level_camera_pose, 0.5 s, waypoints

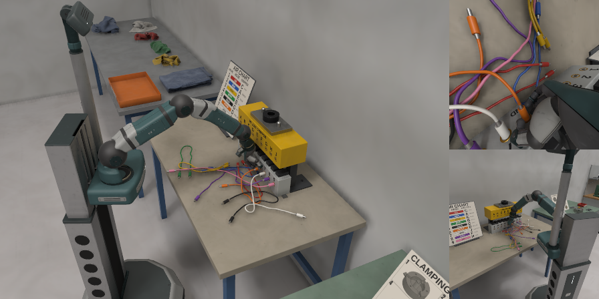R 160 1192 1574, 63 69 -34, -31 63 71, 16, tips 17 25 106, 17 69 107, 7 43 71. Base. Camera 2060, -1 56 83, 100 1 0
R540798644563569466469563571016t500500500i500500500m500500500 B500500500

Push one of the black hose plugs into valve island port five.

R527787640559571463477560577015t500501500m500501503
